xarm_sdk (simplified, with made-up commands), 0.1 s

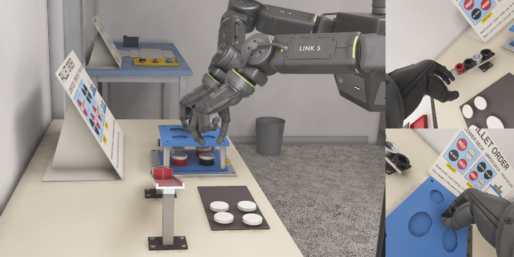R 542 -17 101, 0 0 -100, 100 -8 0, 7, tips 14 25 104, 13 50 105, 6 38 53, -9 36 47, -18 35 43. L 542 307 166, 0 0 -100, -100 0 0, 23, tips 12 -20 105, 20 -56 106, 5 -56 105, -8 -34 55, -18 -33 50. Camera 706 1355 476, -12 -96 -26, -99 11 3
right.set_servo_cartesian([542.4, -17.4, 101.2, -180.0, -0.1, 85.3])
right.set_gripper_position(70)
right.move_thumb(13.8, 24.6, 103.7)
right.move_index(13.4, 50.0, 104.7)
right.move_middle(5.7, 37.6, 52.9)
right.move_ring(-8.9, 35.7, 47.2)
right.move_little(-18.3, 35.0, 42.8)
left.set_servo_cartesian([542.1, 306.9, 165.6, 179.9, -0.2, -90.0])
left.set_gripper_position(248)
left.move_thumb(12.2, -20.2, 104.8)
left.move_index(19.9, -56.3, 105.6)
left.move_middle(4.9, -56.3, 105.5)
left.move_ring(-8.1, -34.0, 55.2)
left.move_little(-17.9, -32.8, 49.9)

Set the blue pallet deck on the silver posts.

right.set_servo_cartesian([541.8, -17.3, 101.4, -179.9, 0.0, 85.4])
right.set_gripper_position(170)
right.move_thumb(13.3, 17.6, 104.2)
right.move_index(12.4, 59.6, 105.2)
right.move_middle(5.7, 37.7, 54.9)
right.move_ring(-8.9, 34.7, 49.7)
right.move_little(-18.3, 34.5, 44.3)
left.set_servo_cartesian([542.0, 307.0, 165.9, 179.9, -0.2, -90.0])
left.set_gripper_position(157)
left.move_thumb(12.7, -24.2, 103.8)
left.move_index(19.9, -53.7, 104.6)
left.move_middle(4.9, -53.6, 104.5)
left.move_ring(-8.2, -34.1, 55.2)
left.move_little(-17.4, -32.5, 49.4)
